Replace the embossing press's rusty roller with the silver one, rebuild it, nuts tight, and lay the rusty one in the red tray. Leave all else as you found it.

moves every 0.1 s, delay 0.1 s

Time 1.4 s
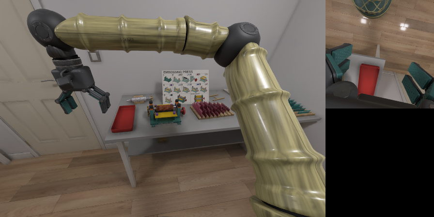C533 R432557330500600500400500495112e552507341

hold
B505500501
B516500505
B531500510
B544501514
B551501516
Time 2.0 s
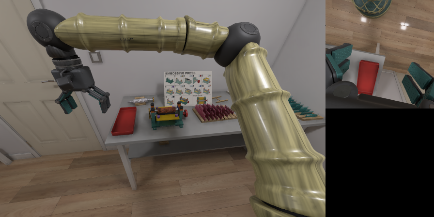C533 R432557330500600500400500495112e552507339

B555501516
B552501516
B546501514
B535500510
B521500505
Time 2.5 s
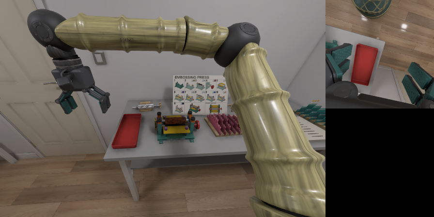C533 R432557330501600500400501495112e552507341

hold
hold
hold
hold
R513499505500512500500
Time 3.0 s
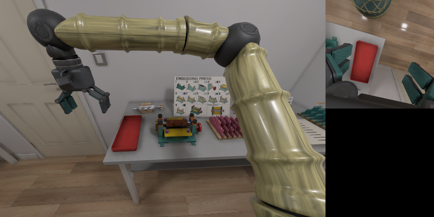C533 R432557330500600500400500495112e552507341

R527496508500525500500
R541495511500536501500
R549498515500544501500
R553499516500547500500
R555498516499549500460
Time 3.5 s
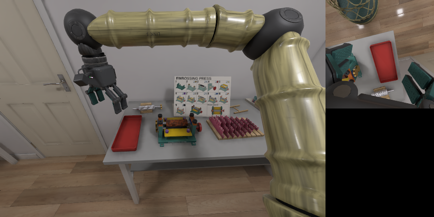C533 R451556336499600500416499554112e569501336

R555498517499549500460
R554499517500548499460
R553500516500548499460
R553499516500548500466
R554499517500549500500
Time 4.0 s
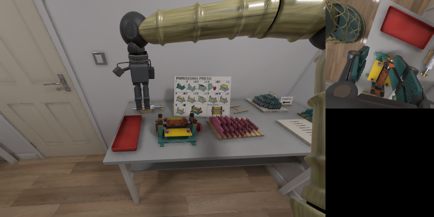C533 R482556346499600500494500600052e597494321

R554499517500549499500
R554500517500549499500
R554501517500549499500
R553504517500549499500
R552508517500549499500
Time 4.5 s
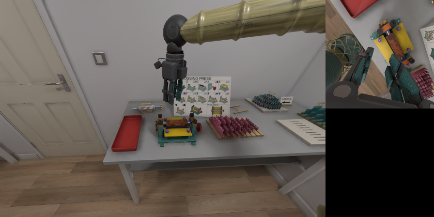C533 R512556355499600500577501564038e617490302

R551514516500549499500
R549521515500549499500
R540531513500548499500
R529538511500545499500
R516536506500534499500e504504501
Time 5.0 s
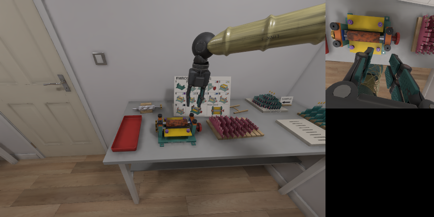C533 R539571364499600499595501468038e629489288

R506529502501523499500e505509508
R502516501501512499500
hold
R498499500
hold
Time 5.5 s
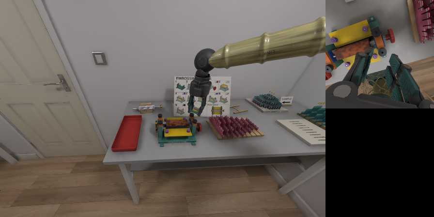C533 R541579365500600500585500448038e630491290

hold
hold
hold
R499499500
hold
R499500500
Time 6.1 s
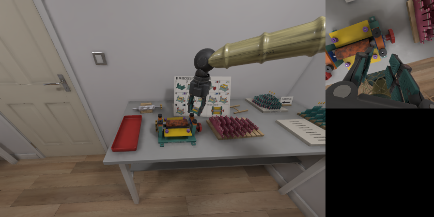C533 R541579365500600500586500448038e630491290

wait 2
R504506499
R508514499500501500500
R506521499
R502525499
R499526500
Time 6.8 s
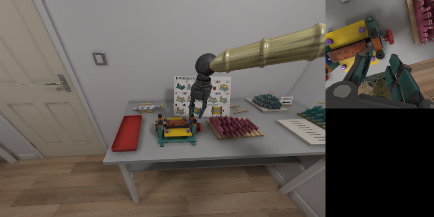C533 R543584365500600500585500448038e631493291

R499523500
R499518500
R500512499
R500506499
R500501500
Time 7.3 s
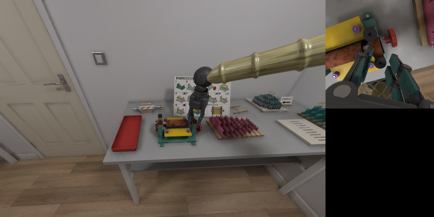C533 R543596364500600500585500448038e631495295

hold
R499499500500500500462
hold
R500500500
hold
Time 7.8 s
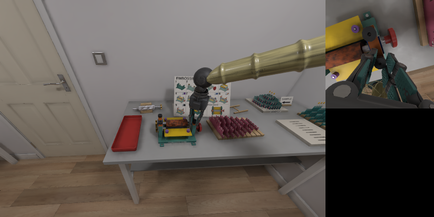C533 R543596364500600500585500448021e631495295

hold
hold
R499500500500477500500
R499500500500453500500
R499500500500445500500
R499500501500445500500
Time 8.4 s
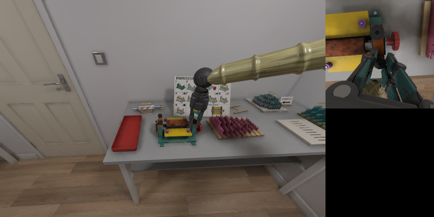C533 R543596364500600500599500490021e636502298

R499500501500446500500
R499500501500447500500
R499500501500447500500
R499500500500448500500
R499500500500448500500
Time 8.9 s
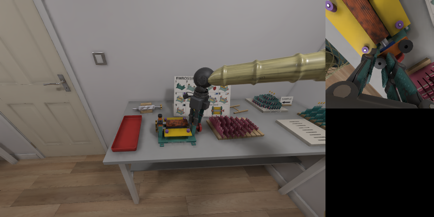C533 R543596364500600500569500573021e642512301

R499500500500447500500
R499500500500447500500
R499500500500447500500e508520507
R499500500500448500500
R499500500500448500500
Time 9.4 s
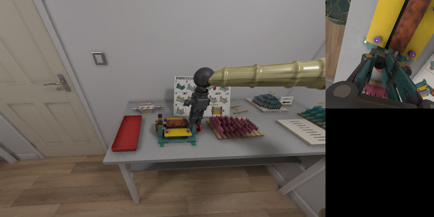C533 R543596364500600500475500597021e646521305

R499500500500448500500
R499500500500449500500
R500500500500448500500
R500500500500448500500
R500500500500448500500
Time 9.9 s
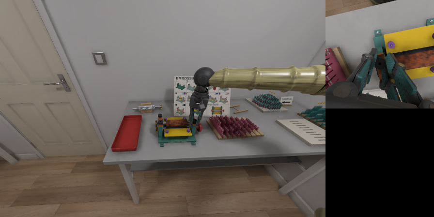C533 R543596364500600500405500532021e648529308

R500500500500448500500
R500500500500449500500
R500500500500448500500e503514505
R500500500500452500500
R500500500500472500500
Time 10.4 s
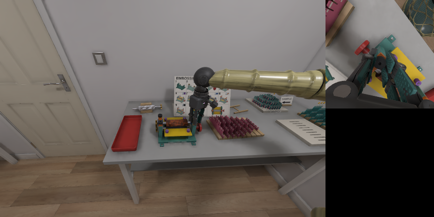C533 R543596364500600500421500438021e650535310

hold
hold
R500500500500500500513
R500500500500501500500
R500500500500506500500
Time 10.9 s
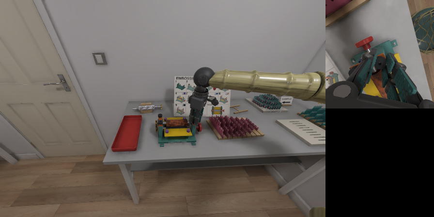C533 R543596364500600500439500421021e650537311

R500500500500524500500
R499500500500542500500
R499499500500550500500
R499499500500551500500
R500500499500551500500
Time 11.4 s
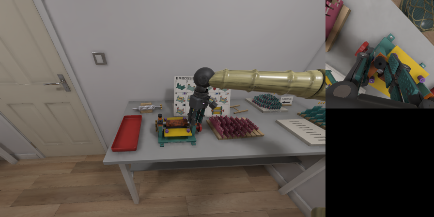C533 R543596365500600499404500473034e649532309

R499500499500552500500e498491497
R499499500500552500500
R499499500500552500500
R499500500500551500500
R500499500500552500500
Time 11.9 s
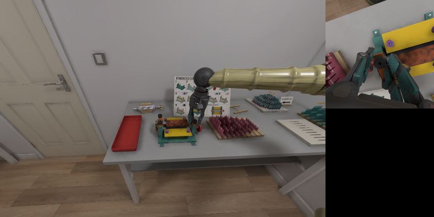C533 R543596364500600500419500558034e648527307

R500499500500552500500
R499500500500552500500
R499500500500552500500
R500500500500552500500
R500499499500552500500e495487494
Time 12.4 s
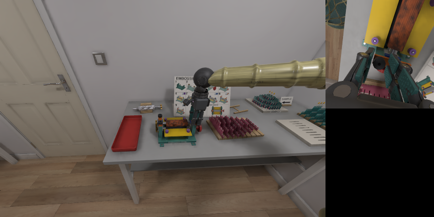C533 R543596365500600500514500599034e644517303

R499499499500552500500
R499500500500552500500
R499499500500552500500
R500499500500552500500
R500500500500553500500
